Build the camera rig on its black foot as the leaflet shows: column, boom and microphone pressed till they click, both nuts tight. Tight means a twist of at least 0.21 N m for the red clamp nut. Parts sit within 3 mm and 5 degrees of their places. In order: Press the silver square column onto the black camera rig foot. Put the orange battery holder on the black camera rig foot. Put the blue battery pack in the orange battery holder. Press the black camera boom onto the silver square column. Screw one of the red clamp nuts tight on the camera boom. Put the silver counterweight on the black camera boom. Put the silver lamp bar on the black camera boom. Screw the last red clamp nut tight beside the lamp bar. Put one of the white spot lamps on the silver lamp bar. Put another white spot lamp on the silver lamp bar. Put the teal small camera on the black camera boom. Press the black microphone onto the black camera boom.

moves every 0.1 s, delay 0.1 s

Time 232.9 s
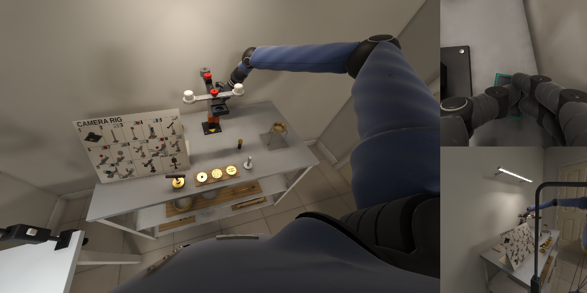C552 R490645452444583504496493600000t500499674i515506678m485512674e614545375

Rt500505497i500491496m500503502
Rt500498500i500497499m500506503
R499497499t500494500i500501499m500508502
R499495498t500480502i500516501m500514502
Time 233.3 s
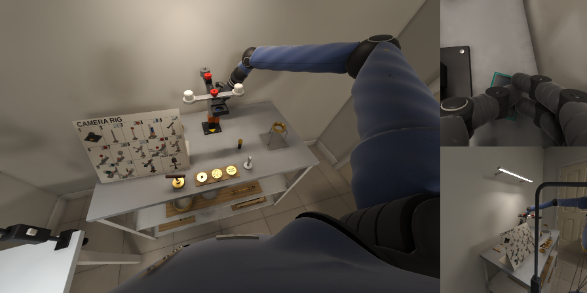C552 R490644452444583503496493600000t500495674i515506678m485517676e614545375

R500492497499502501500t500469502i500530501m500519502
R502491496498506503500t500471501i500525501m500518501
R503492495497509506500t500480500i500520500
R504494493497511508500t500491500i500510500
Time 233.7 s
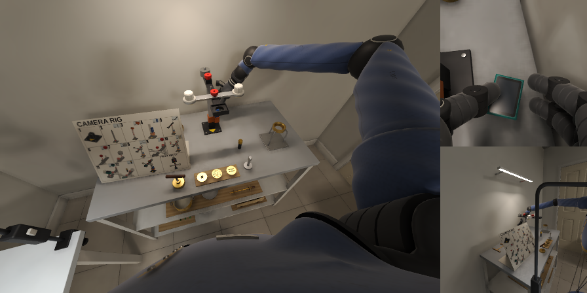C552 R490642451441580506504496600051t500462676i515534679m485537678e619547372

R503495494497510507500
R502497495498508505500
R500497497499505504500i500500499
Rt500501500
